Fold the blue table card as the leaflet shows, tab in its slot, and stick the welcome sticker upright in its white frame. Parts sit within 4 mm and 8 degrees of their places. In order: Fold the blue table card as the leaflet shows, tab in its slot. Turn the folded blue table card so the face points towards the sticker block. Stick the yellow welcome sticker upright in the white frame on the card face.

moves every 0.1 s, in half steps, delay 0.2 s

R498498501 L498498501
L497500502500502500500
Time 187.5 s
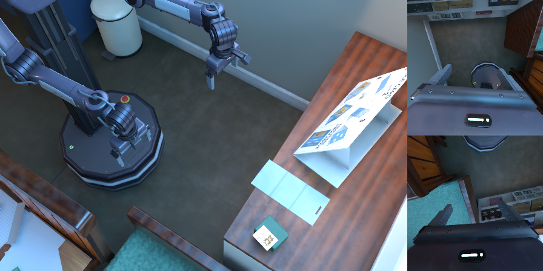C563 R437812401500600500566500575110e359758448 L509800465500600500434500425110e441753519

L489506505502508496500
L475516506506518494500
L459526510507530493500
L438538511511540491500e474520548
L414548510512552492500e466524562
L388558511511562495500e461522568
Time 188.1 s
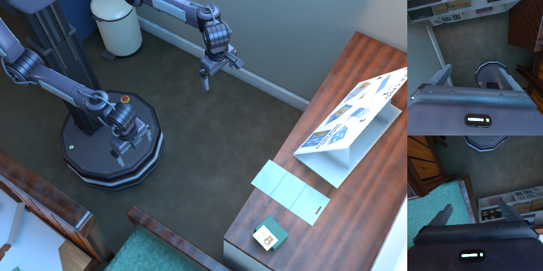C563 R437812401500600500566500575110e359758448 L505804466504600503424505435110e438755523

L362560511511570498500e457518570
L338560512508574505500e454512573
L320554516504572509500e451506572
L312544522501568513500e454500568
L319532526501562516500e456496561
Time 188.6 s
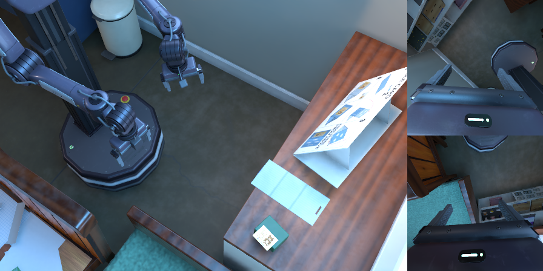C563 R437812401500600500566500575110e359758448 L472819469511599508401512490110e426760543

L341520527499552517500e462494551
L373510525498540516500
L415502517498524511500
L460500509499510506500
L488500503
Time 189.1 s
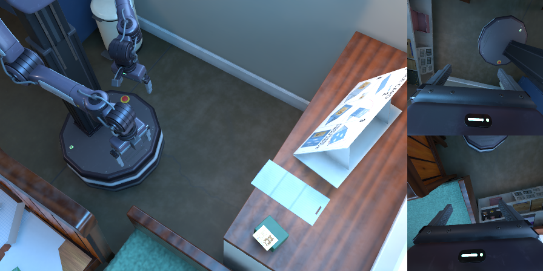C563 R437812401500600500566500575110e359758448 L427827475501600505409499542110e416759560

hold
hold
L498500501500500500500
B501500500
B505501500
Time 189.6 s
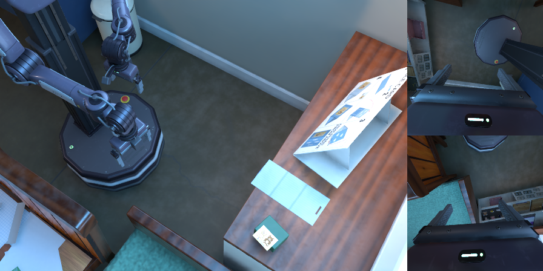C563 R437812401500600500566500575110e359758448 L422827476499600504411497546110e415759561

B510502500
B515503500
L504500500 B520504500
B525505500
B529506500
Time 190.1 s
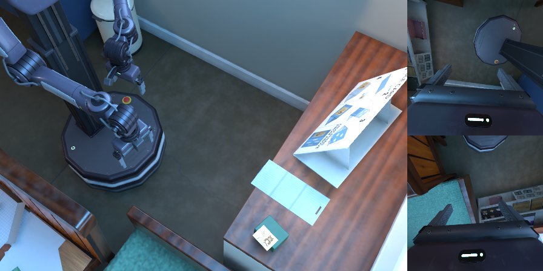C563 R440811399500600500566500575110e363758446 L425827475499600504412498547110e418759559

B533507500
B537507500
B541508500
B545509500
B548509500
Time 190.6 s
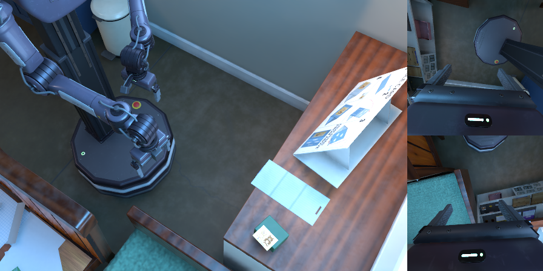C563 R455812391500600500566500575110e378758437 L440827466499600504411497546110e433759551

B550509500
B552510500
B553511500
B555511500
B556511500
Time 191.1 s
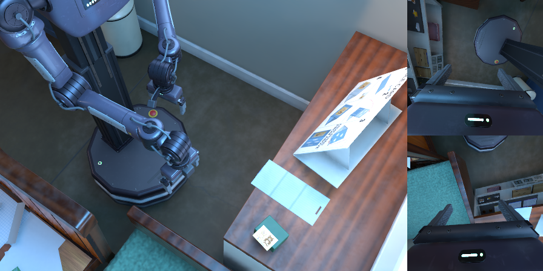C563 R479812377500600500566500575110e401758423 L463827452499600504411497546110e456759537

B556511500
B556511500
B555511500
B554510501
B553510501
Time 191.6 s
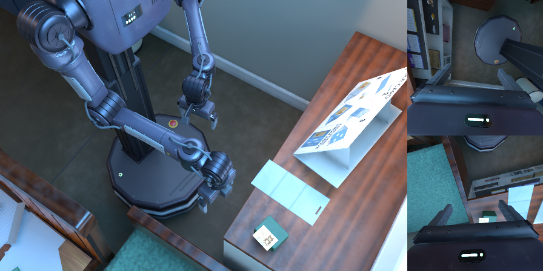C563 R506812361500600500566500575110e428758408 L490827436499600504411497546110e483759521

B551510500
B548510499
B545509500
R497498502 B542508500
B539508500
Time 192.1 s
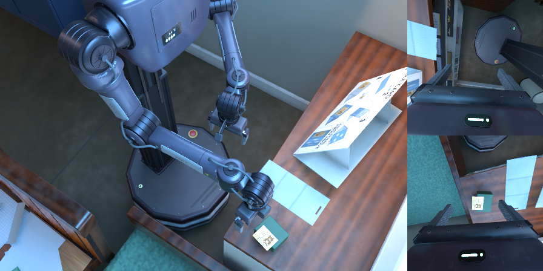C563 R531812346500600500566500575110e453758393 L515827421499600504411497546110e508759506

B535507500
B530506500
B526505500
B521504500
B517503500
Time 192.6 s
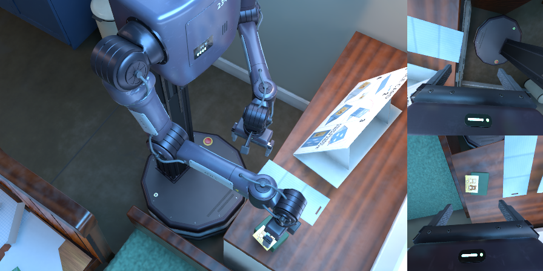C563 R549812335500600500566500575110e471758382 L534827411499600504411497546110e526759496

B512502500
B507501500
hold
hold
hold
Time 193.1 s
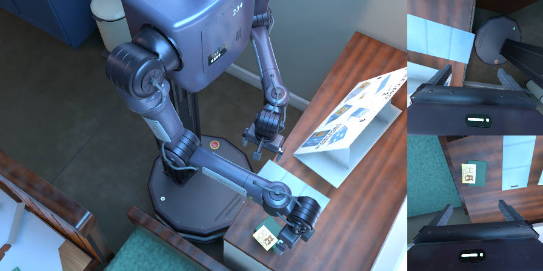C563 R556812331500600500566500575110e478758378 L541827407499600504411497546110e533759492

R498506501e505506497 L498506501e500508496
R500522500e505522497 L502522499e500524496
R502538499e503536498 L502540499e500538496
R501548502e503542498 L500548500e502542496
R499550503e502542499 L498550501e505542497
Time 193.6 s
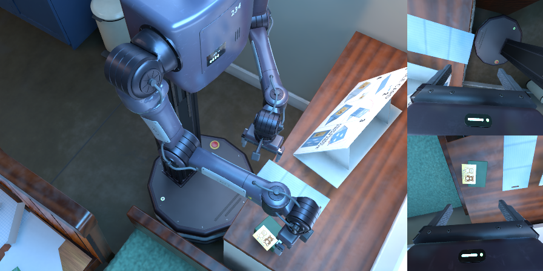C563 R555814331500600500566500575110e478760378 L540829407499600504411497546110e533761491

R497546502e502540499 L498546504e502542499
R497536502e502540499 L498536504e497542499
R497520502e503536498 L498520501e490538499
hold
L498500501
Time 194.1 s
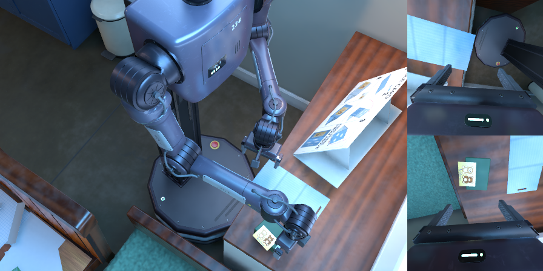C563 R556827331500600500566500575110e478772378 L540842407499600504411497546110e534772491

hold
hold
hold
R510518505498482497500 L494500502500504500500
R523538509495460492460 L489502502500508500466
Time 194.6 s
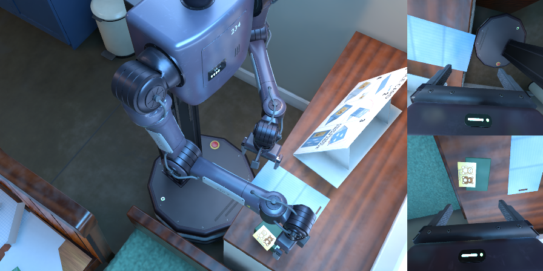C563 R556828331500600500566500575110e478774378 L541843407499600504411497546110e533775491

R531552511492442488460 L486504504500508500500
R534556512493432485460 L482504505500506500500
R532552517495426482500 L479504504500506500500
R531544523497426481500 L482504505500506500500
R529536526500428478460 L482504505498504501500
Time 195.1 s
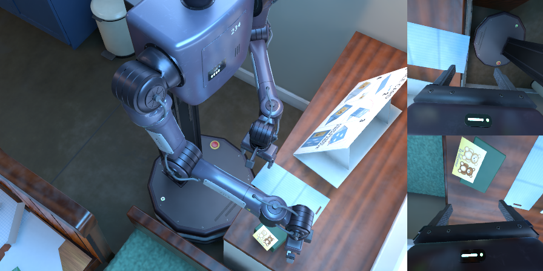C563 R563840334510599497525500597109e478774377 L537844407499600504414497552084e534775492

R525528531504430476460 L480504506498504501500
R522518538505434475460 L482504505500504500500
R519510545507436474460e515496497 L482504505500504500500
R514502548510438472460 L482506505501506502500
R511494550512442471460 L482504505501506502500
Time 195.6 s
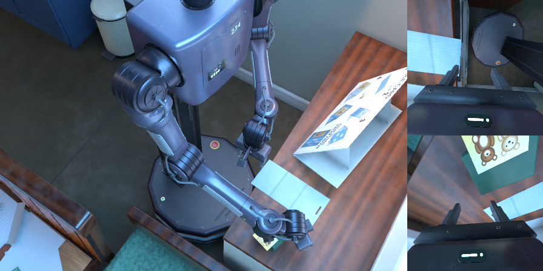C563 R571848342529595512459501591066e479773375 L532845408499600504417497555076e536774493

R506484551515444469460 L483504504500504500500
R502478551515448469470 L483504504500506500500
R501480542513460472500 L488502503500506500500
R499486532511474481500 L492500503498506501500
R499492517506488491500 L494500502
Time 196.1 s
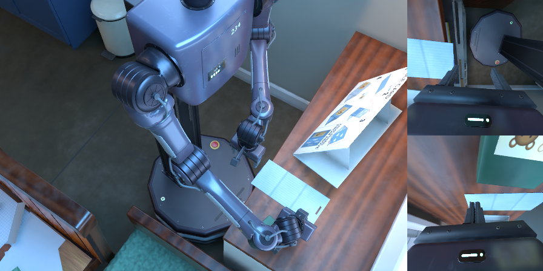C563 R573845355540582542420510559000e484771372 L528846409499600505420496560076e537774493

R499496506501496497500
hold
hold
hold
R504528507501500502500 L503524501502500499500
R509552513502498503500 L507546500
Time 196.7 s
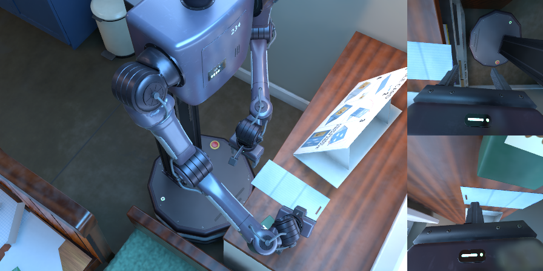C563 R573844358541577548415513552000e486770370 L527847409498600504421496561076e538774493

R507554510 L512548497
R503540505 L511536495
R499526503 L505520497
R497514502 L501506497
R497514502 L504500495
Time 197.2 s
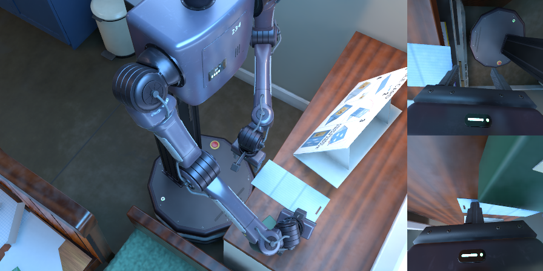C563 R575855360540577549415511551000e491766365 L530856408499600505421496561076e542775490

L510498493
L508492495
L505486497
L505472497
L508462495
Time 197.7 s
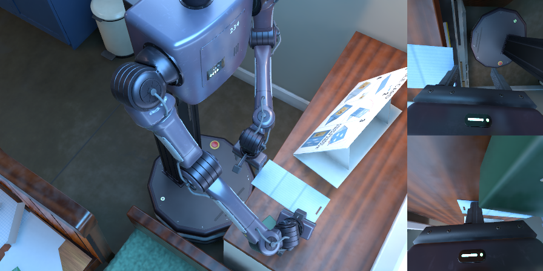C563 R575855360540577550415512551000e492765364 L531856407499600505421496561076e542775488

L514456489499500498500
L520454483
L526456478
L529460474
L534470471
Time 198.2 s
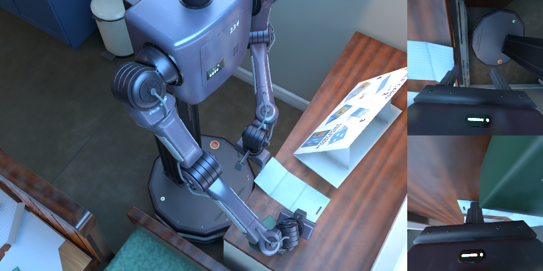C563 R575855360540577550415512551000e492765363 L533847406499600505421496561075e536775489

L537482469
L538486471
L538482473
L539472472497500495500
L543466467493500490500
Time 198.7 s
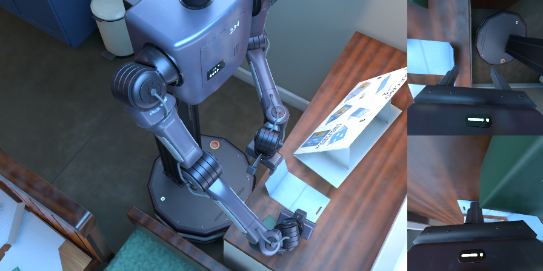C563 R575855360540577550415512551000e492765364 L542839398499600505421496561076e531777482

L552466459490500488500
L561474454489500486500
L567488449490500488500
L571502447492500491500
L567516449495500492500
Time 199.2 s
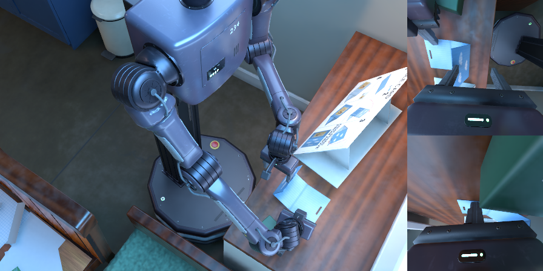C563 R575855360540577550415512551000e492765364 L555831388508600498421507561076e538777475

L559526455496500493474
L548530464
R495514503 L538530473
L527522480502500503500
L519512485504500507500
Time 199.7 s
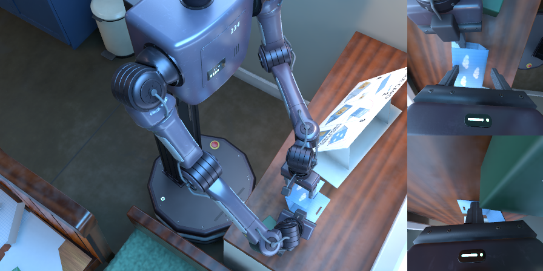C563 R575855360540577550415512551000e492765364 L572836375514599493422515561070e551775465

L511506491504500507500
L505504497503500505500
L505506497503500505500
L505508497503500505505
L505514497505500504500
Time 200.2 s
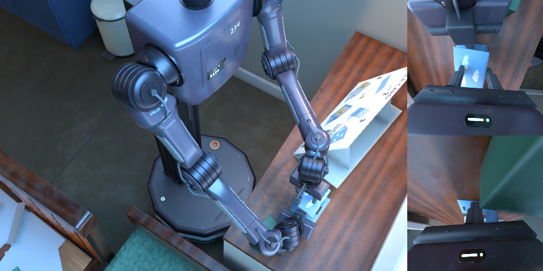C563 R575855360540577550415512551000e492765364 L576840371510599496422510561050e552773458

L505520497506500506500
L505522497504500507500
L503524498504500507500
L503522501
L501520502501500502500
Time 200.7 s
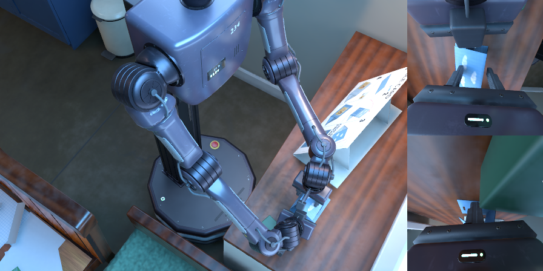C563 R575855360540577550415512551000e492765364 L578844370504600501421503562055e553772453

L499514503501500502500
L499512506
hold
hold
hold
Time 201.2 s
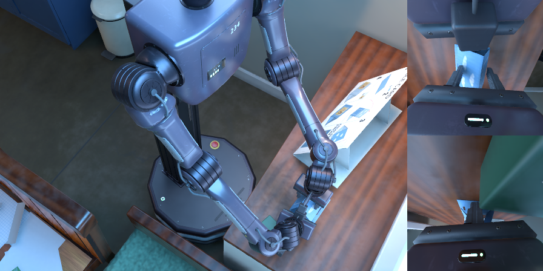C563 R575855360541576550415512551000e492765364 L578847370502600501421501562055e554771451

L499516503
L503524501
L501524502
L499522506
L500522504
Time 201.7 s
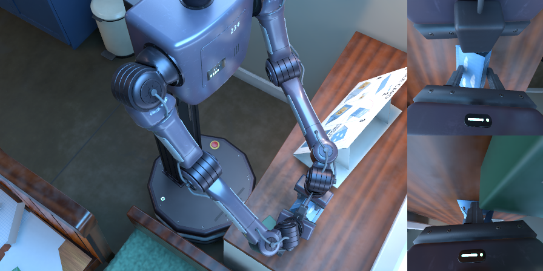C563 R575855360541576550415512551000e492765364 L579849369503600501421502561056e555770450

L500522504
L500520504
hold
hold
hold
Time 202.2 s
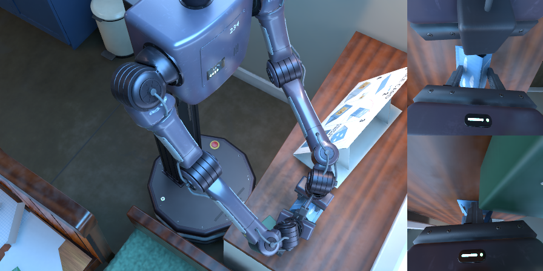C563 R575855360541576550415512551000e492765363 L579850369502600502421500562057e556770448

hold
hold
hold
hold
L506506501504498502500
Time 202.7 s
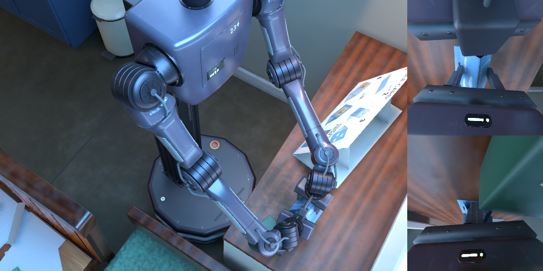C563 R575855360541576550415512551000e492765363 L579851369501600503421499562056e555770448

L507506500507498507500
L507504500508500509500
L506502498507500507500
L506502498503500505500
hold
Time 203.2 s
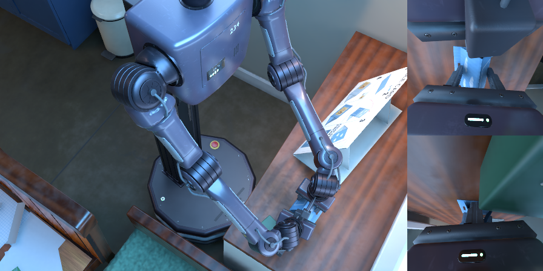C563 R575855360541576550415512551000e492765364 L579852369496600507421492561057e556768443

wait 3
L506500498
L508500497
L509500496
L509500496
hold
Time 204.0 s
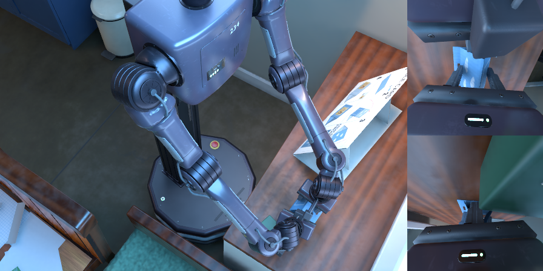C563 R575855360541576550415512551000e492765364 L579852369493599509422489561057e556766441

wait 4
L508500497499498498505
L506500498
L506502498
hold
hold
L503504501499500498500
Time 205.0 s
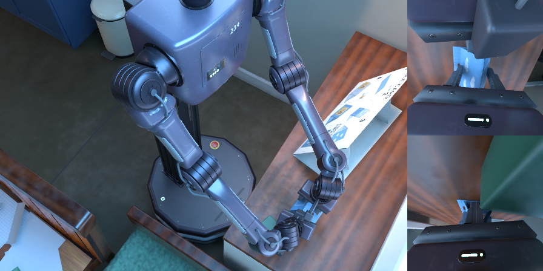C563 R576855360541576550415513551000e492765364 L580852368493599509422488561056e557766441

hold
L503506501
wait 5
L503502501
L503498501
L503492501
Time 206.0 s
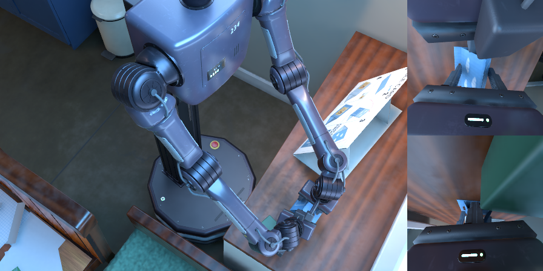C563 R576855360541576550415512551000e492765364 L580852368493599509422488561062e557765440

L503490501
L503492501
hold
hold
hold
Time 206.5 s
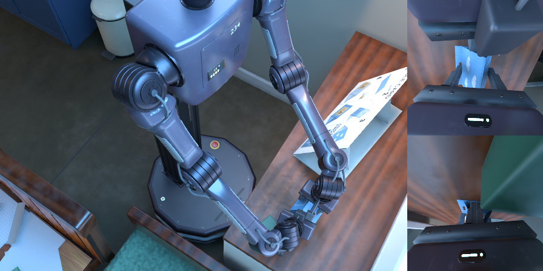C563 R576855360541576550415512551000e492765364 L580851368493599509421489561061e557766441

hold
R493508504
R492504505
R490500507
R488496508
R485498510
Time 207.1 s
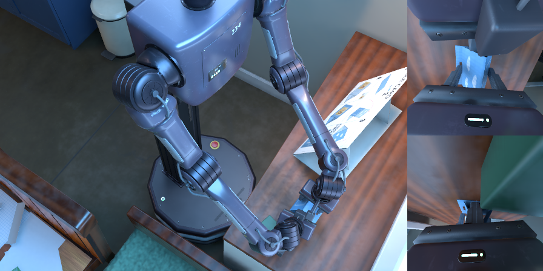C563 R575855360541577550415512552000e491766364 L581851368493599509422489561062e556766441

R489498509
R494504506
R498508504
R497510502
R497512502
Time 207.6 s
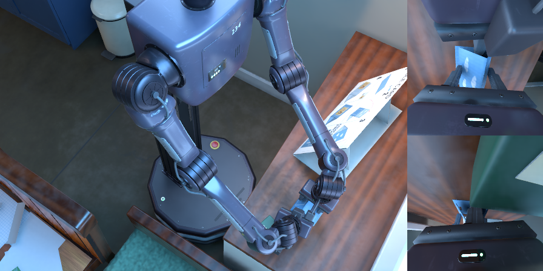C563 R573855361540577549415512551000e489768367 L580850368494599509421490561061e556767442

hold
hold
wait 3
L498502501
L498506501
L498508501
